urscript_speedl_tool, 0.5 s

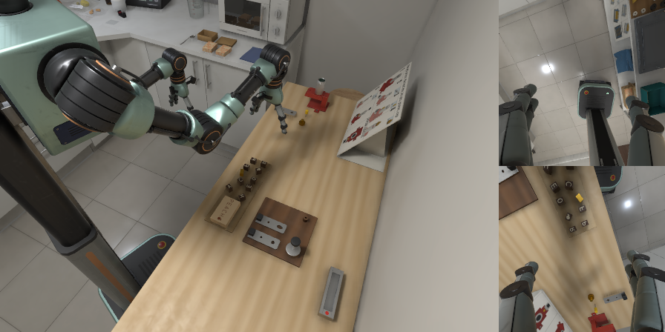R 88 678 802, 0 100 0, -70 0 72, 126, tips 0 -75 146, 12 74 147, -12 74 147. L -263 800 997, 0 100 0, 70 0 -72, 126, tips 0 75 145, 12 -74 147, -12 -74 147. Base. Camera 1789, 2 76 65, 100 -3 0

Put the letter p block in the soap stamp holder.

speedl(in_tool([0.000, 0.000, 0.000, 0.00, 0.00, 0.00]), a=5) # right
rq_move(0) # right
set_thumb([0.000, 0.000, 0.000]) # right
set_index([0.000, 0.000, 0.000]) # right
set_middle([0.000, 0.000, 0.000]) # right
speedl(in_tool([0.000, 0.000, 0.000, 0.00, 0.00, 0.00]), a=5) # left
rq_move(0) # left
set_thumb([0.000, 0.000, 0.000]) # left
set_index([0.000, 0.000, 0.000]) # left
set_middle([0.000, 0.000, 0.000]) # left
set_base([-0.020, -0.033, 0.190])
